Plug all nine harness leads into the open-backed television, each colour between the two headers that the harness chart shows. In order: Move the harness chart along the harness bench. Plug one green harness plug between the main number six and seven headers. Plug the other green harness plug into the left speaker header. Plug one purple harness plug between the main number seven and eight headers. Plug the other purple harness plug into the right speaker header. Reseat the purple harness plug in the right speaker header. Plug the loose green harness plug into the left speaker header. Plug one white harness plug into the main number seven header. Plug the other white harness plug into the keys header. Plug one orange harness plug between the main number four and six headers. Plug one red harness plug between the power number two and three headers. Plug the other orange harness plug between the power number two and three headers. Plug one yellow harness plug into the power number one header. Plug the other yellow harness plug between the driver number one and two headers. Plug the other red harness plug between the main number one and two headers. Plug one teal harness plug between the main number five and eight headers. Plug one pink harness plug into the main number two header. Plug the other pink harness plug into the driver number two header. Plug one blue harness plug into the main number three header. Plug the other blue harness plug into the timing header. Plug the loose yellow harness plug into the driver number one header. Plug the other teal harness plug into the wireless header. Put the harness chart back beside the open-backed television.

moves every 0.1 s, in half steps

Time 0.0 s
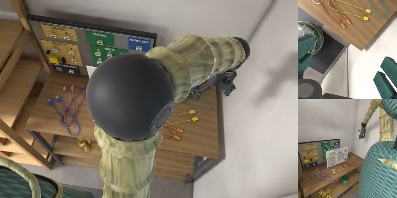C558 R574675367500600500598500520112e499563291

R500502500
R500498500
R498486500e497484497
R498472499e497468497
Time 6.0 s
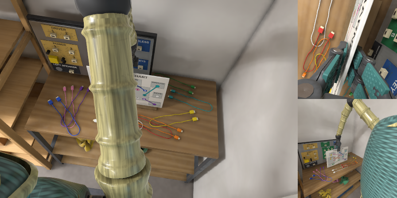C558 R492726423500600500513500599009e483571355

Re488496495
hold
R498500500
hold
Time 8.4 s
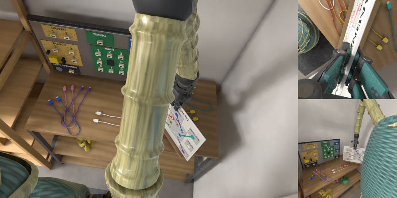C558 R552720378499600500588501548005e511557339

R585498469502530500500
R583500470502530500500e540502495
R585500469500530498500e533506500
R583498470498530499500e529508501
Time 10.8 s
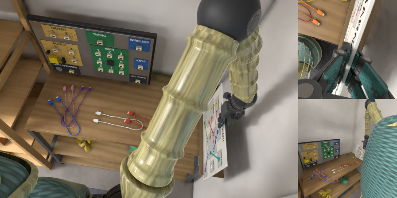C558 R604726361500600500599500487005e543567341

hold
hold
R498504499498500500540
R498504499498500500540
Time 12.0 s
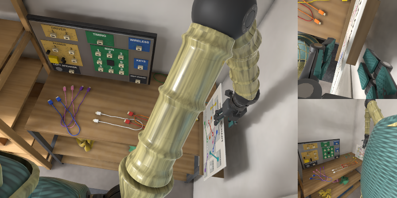C558 R604719361500600500599500487056e540564340

R479440515500510500500e428474499
R457460537502524500500e412488519
R435484556501536498500e404502535
R422498570501542498500e395512543
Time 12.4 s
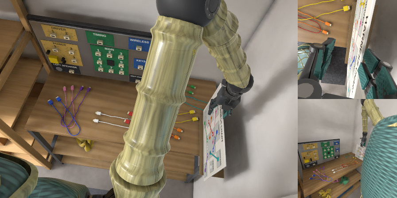C558 R596712368501600501596500471056e523562343

R416504571502546500500e389520545
R414504572504548499500e386526541
R423504566504544499500e398524530
R440504551504534499500e423520520
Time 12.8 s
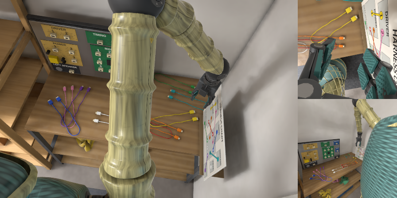C558 R577712384503600502578499438056e500568353

R464504531502520500500e453510509
R487502513502508501500e482502500
hold
hold
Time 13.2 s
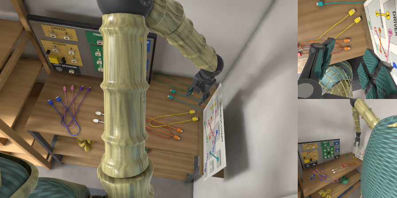C558 R574712387503600503574500433056e493570354

hold
hold
R498506499498500500500
R496512501e502500501
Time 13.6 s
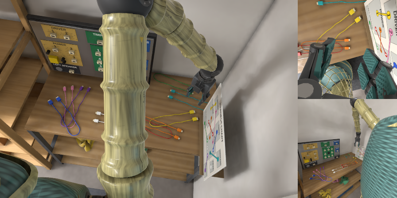C558 R574713387503600502574500433056e494570355

R493520504497502503500e511502504
R489526507493502504500e516506506
R485534508491504506500e519510510
R482540510491504506500e526512512
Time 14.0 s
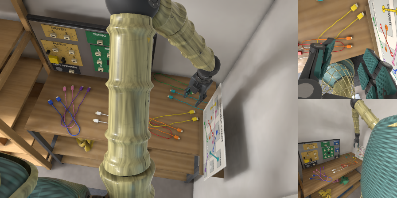C558 R571719389499600497573499431056e497572357

R478546511489504507500e530516515
R478550511487506507500e535520516
R476556512485508508500e541524517
R473558515485508506500e543526518
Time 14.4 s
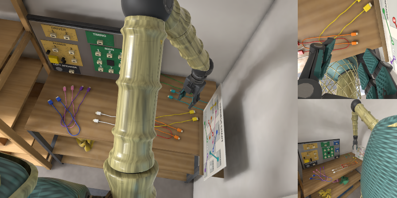C558 R567728391494599489570496429056e505577361

R471562517485508506500e548528519
R471562517485508506500e554530518
R472564519486508503500e558534517
R473564523486510501500e559536515
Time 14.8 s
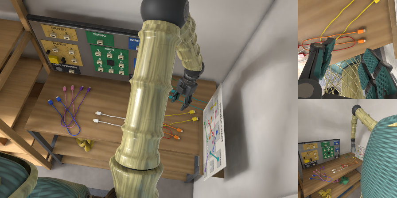C558 R560744396490597476565488425056e517586367

R472562527488512501500e561540514
R474562529489512498500e564542511
R477558532491512498500e568542509
R482556535493514496500e569544506
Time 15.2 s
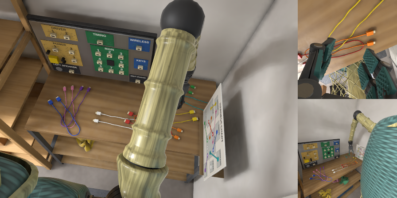C558 R555755401489595469559482421056e530596370

R485554541497516495500e569546504
R488550544498518492500e568546500
R493546547500520492500e569548498
R502540551502522491500e568546494
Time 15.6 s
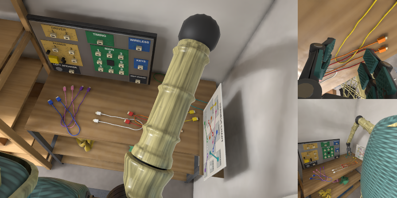C558 R553767413490594468545476414056e544608372

R508536552505522488500e568546490
R513532554507524488500e567544486
R519528555509526487500e562542485
R527522555511528487500e562542483
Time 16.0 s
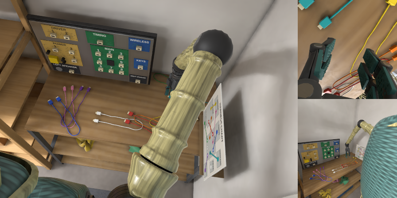C558 R557774425493596474526477406056e558620370

R533518552511528487500e557538480
R539514552512528489500e553536479
R543510550514528489500e552534477
R546506545514528489500e550530476
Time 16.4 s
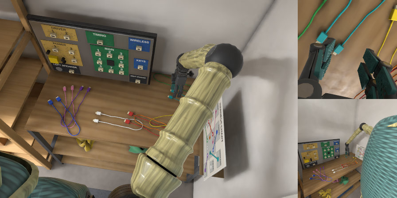C558 R565776436498599483504483401056e570629367

R549504542514528489500e544526477
R548502538512528489500e540524476
R549500532512526491500e536522479
R545498526510522491500e532516478
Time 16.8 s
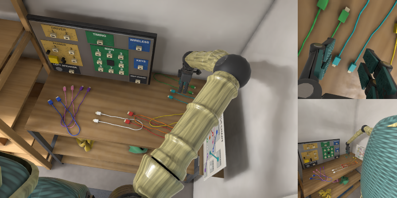C558 R576776444502600491483492402056e578636362

R542496523510520491500e526512481
R537498518509518494500e523512484
R530496515507514496500e519506485
R525498510505510497500e516506488
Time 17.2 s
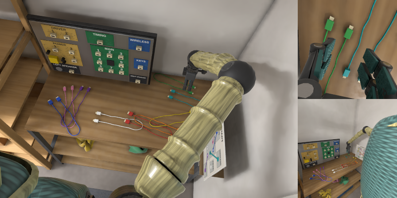C558 R584775448505600496471498404056e583640359

R516498506505508497500e511502493
Re507496494
R500500500
hold
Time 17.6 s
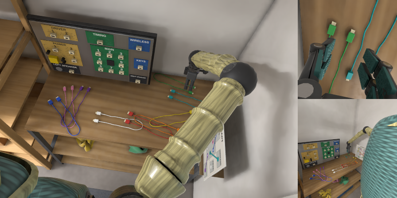C558 R586775449506600498468500405056e584641359

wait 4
R498500499
hold
hold
R500524498500504498473
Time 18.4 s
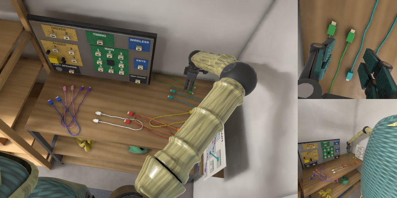C558 R586775449506600498468500405056e584640359

R500546500499510496500
R500556500497512497500
R500554502500510498500e486534518
R500544500500506498500e492530510
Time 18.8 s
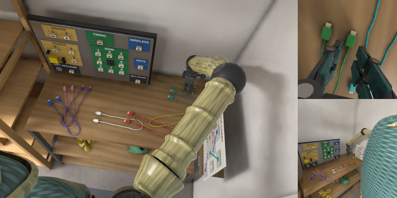C558 R586787449508600496461499408029e580647363

R500534498500504498500
R498526500
R498524500
R498514499
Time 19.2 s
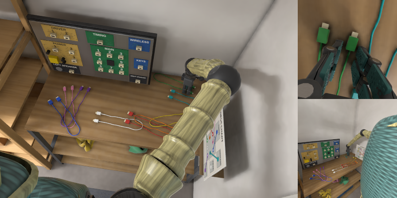C558 R586792449509600496460500409029e578652365

hold
R500506498500500500471
hold
hold
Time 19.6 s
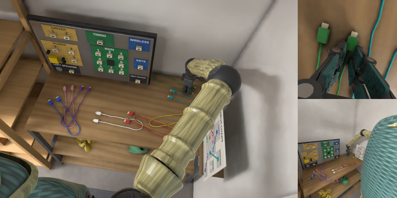C558 R586792449509600496460500409015e578652365

hold
hold
hold
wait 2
R500490498
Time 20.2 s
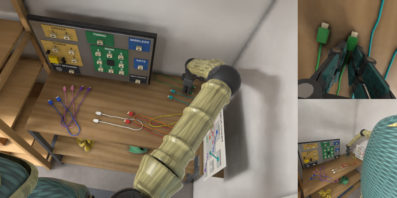C558 R586792449509600496460500409015e578652365

R497472497500498500500
R483452490500494500500
R464444478500488500500
R435454460499476502500e517436475
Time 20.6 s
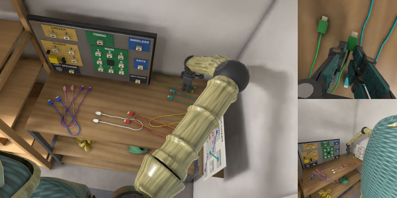C558 R581783445509600497466500406015e580643363

R411470445499466502500e515442476
R399478438499460502500e506440480
R398480436499460502500e497442486
R398482434499460502500e493446489
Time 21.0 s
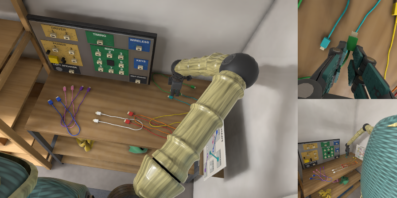C558 R560778432508600500495500400015e581631359

R396482432499460502500e488450493
R394480435499460502500e481452498
R396480434499460502500e476454502
R396480434499458502500e468454505
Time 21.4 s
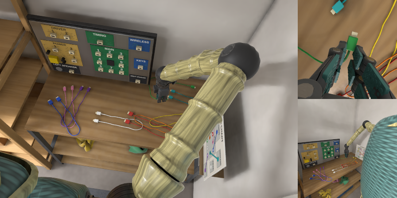C558 R538773418506600502525500403015e576620359

R396482434498458500500e463458509
R396482444500460500500e458462514
R393480457500460500500e453466517
R393480472500460500500e444474524
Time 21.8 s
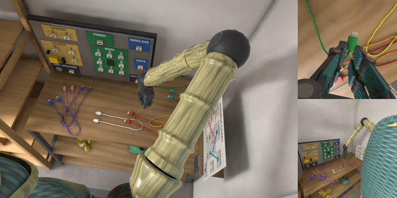C558 R518769407506600504550500413015e566612363

R390480487500460502500e442478524
R390480506500460502500e439484527
R388480521500460500500e437490529
R389480535500460500500e435496530
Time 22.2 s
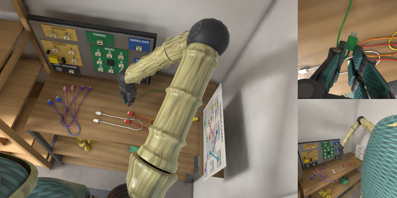C558 R491764409504600506576500435015e551609370

R387482543502460500500e435500528
R388480547502460500500e436504525
R388480547502458500500e436506525
R388478547502460500500e438508523
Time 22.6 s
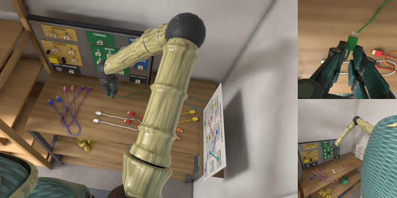C558 R467759419503600508592500461015e536611376

R388480547504460499500e438512523
R401484550504464499500
R419490556502470500500
R452500567502480501500e475530516
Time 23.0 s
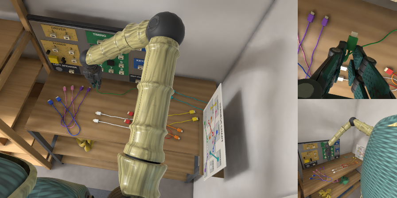C558 R447756430502600509599499485015e522615381

R486512571e495538514
R506524560
R508528541
R503520522502500500500
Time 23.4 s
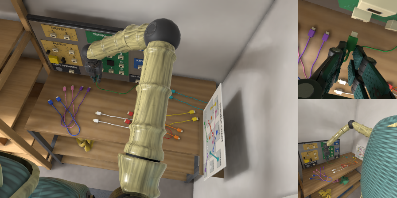C558 R447760442501599510599500487015e521624384

hold
hold
hold
hold
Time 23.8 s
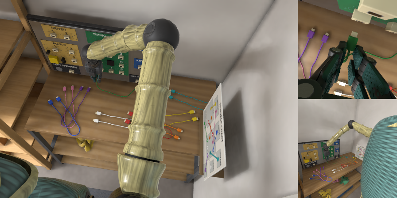C558 R448761442502599511599500487015e520624385

hold
R500502500
R502502500
hold
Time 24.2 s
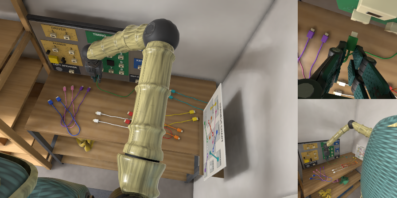C558 R448761442502599511599500487015e520624385

hold
R500502500
hold
R501500506
R502494516
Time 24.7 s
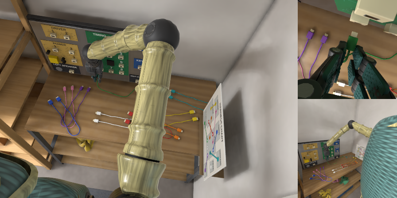C558 R448760443502599511599500487015e520624385

R503494520
R501500514
R500506510502500500500
R499506506
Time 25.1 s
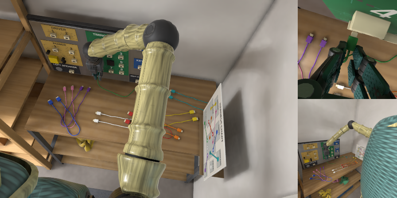C558 R449760446502599511599500487015e520625385

R501506504
R503504503
hold
R497504503
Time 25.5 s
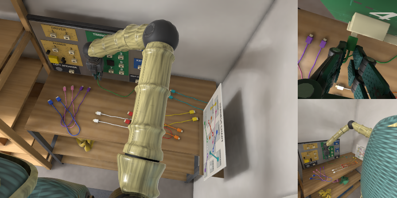C558 R449760447502599511599500487015e520626385

hold
R499502504
R502502508e512504499
R503500512
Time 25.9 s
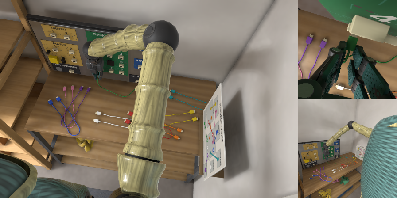C558 R449760447502599511599499487015e520626385

R503502514502500501500
R501504514
R501506514
R501504514
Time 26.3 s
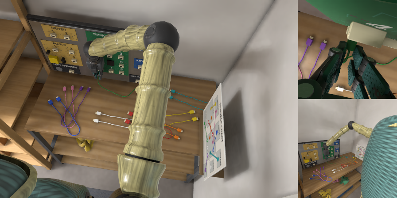C558 R449760448501599512599500487015e521627385

R500502510
hold
hold
R500502502
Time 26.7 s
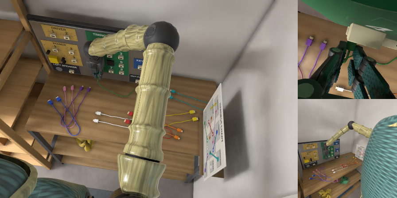C558 R449760449501599511599500487015e521627385

R500502498
hold
hold
hold
R500502500500500498512
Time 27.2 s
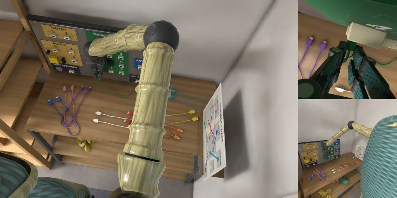C558 R449760448501599512599500487015e520627385

hold
R500502500500500500500
hold
R500500498
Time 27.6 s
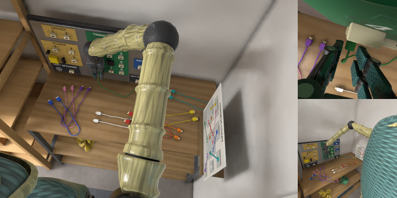C558 R449760449502599512599500487027e520627385

R498492492
R496484482
R495476468
R494476450e511460485
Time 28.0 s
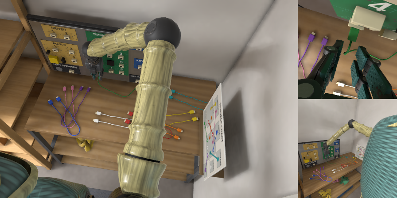C558 R448756443502599512599500487027e521622384

R494484423500502500500e510454483
R500502405500506498504e504454483
R532516418501516498500e508460484
R569530445503528497509e519470485
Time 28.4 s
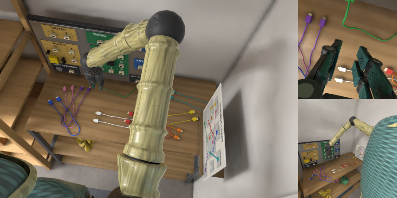C558 R450756428503599513598499481031e522614381

R596538465503538497500e530480487
R609544476503544497505e532488488
R612546479505546497500e533496490
R606546481507544496503e533502492
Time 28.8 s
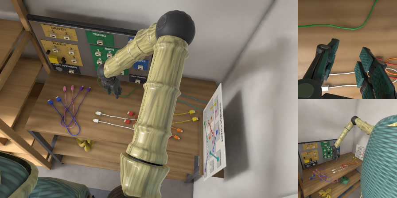C558 R476766421510598515585499448045e528611378

R593546492505536497500
R577544513505528497500
R552544537503518497500
R529542555501510498500e507540513
